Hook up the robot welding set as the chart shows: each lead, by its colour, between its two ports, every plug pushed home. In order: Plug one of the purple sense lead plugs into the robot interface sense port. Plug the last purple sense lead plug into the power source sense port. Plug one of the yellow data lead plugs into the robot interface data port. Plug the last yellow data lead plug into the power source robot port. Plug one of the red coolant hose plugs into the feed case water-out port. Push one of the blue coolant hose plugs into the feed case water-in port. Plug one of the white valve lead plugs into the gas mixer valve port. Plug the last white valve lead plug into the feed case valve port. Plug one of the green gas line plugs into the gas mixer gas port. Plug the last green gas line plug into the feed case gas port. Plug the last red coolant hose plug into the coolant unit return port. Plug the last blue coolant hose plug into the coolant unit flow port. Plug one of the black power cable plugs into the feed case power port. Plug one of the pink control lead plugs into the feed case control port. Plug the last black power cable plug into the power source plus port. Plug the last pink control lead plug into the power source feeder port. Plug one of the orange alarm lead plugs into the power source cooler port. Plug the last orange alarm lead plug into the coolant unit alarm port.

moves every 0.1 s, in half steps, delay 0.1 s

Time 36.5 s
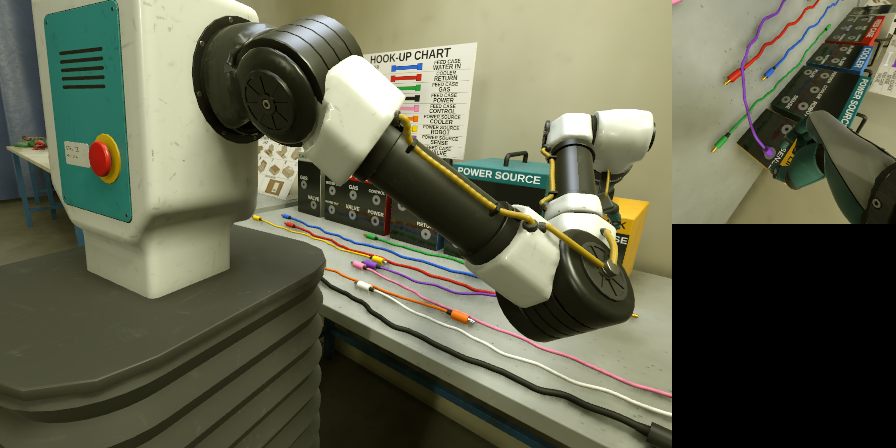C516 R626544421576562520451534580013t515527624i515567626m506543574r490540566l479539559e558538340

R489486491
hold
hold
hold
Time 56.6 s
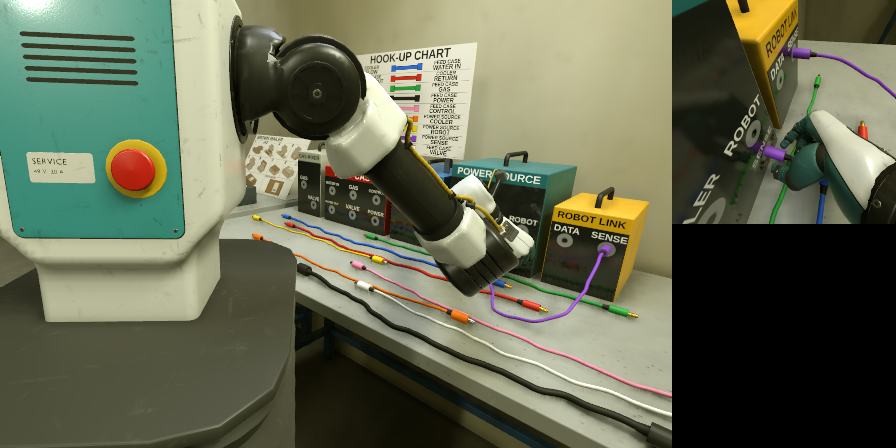C516 R611579467529577556572521434013t515527624i515567625m507543568r490541561l479540555e551546382

R472450466m500500502l500500502
R455440454i500499500m500500502r500500502
R446440447m500500502r500500502l500500502
R447452453m500500502l500500502
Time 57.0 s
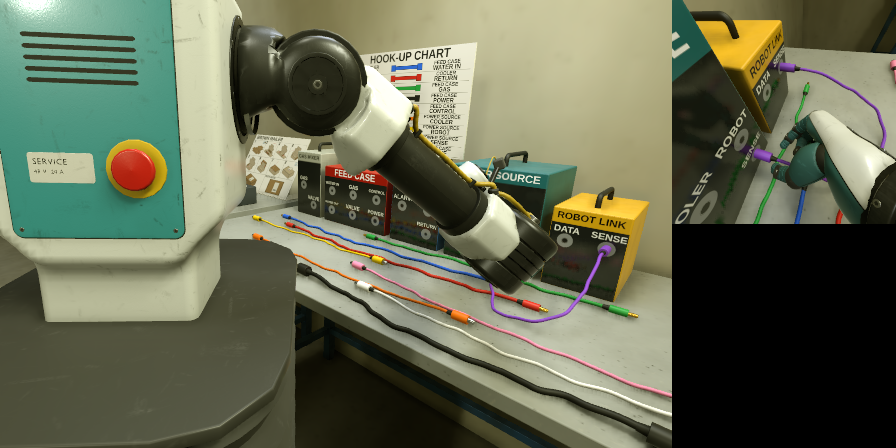C516 R606570460530577556572521434013t514527625i515567625m507543571r490541563l478539557e559540373

R460466467m500500502r500500502
R478482483m499500502
Rr500499501l501500501
Rm500501501r500499501
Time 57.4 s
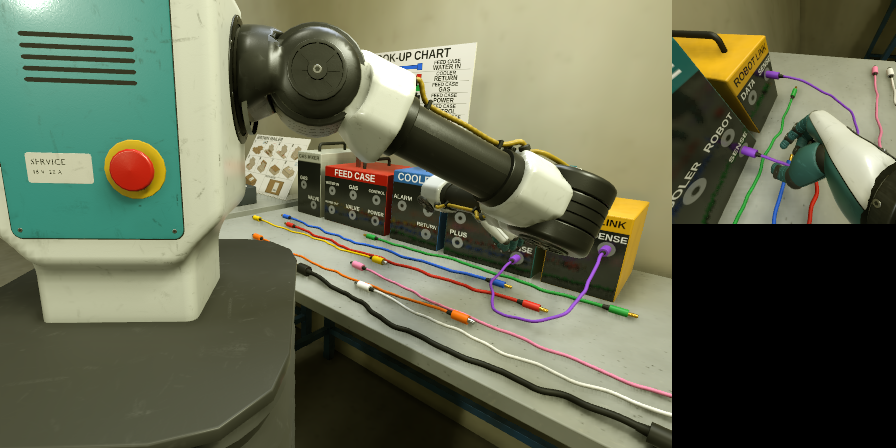C516 R599565454530577556572521434013t514527625i515567625m506543573r490541565l478539559e569524365

hold
hold
R494488501496496500500
R490482503492490497500
